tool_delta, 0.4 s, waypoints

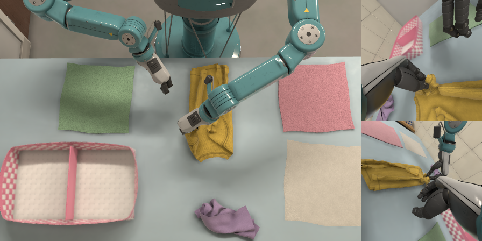R -67 1149 411, 0 100 0, 57 0 -82, 28, tips 15 25 124, 21 69 125, 4 68 125. L 31 1174 264, 8 100 4, 88 -9 47, 0, tips 15 -38 126, 22 -51 126, 5 -49 125. Base. Camera 2042, 0 97 23, 100 0 0

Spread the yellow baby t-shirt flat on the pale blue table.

R500500500500500500499t500499500i500500500m500501501 L501495480500500500500t504464483i496524488m500510494 B500500500
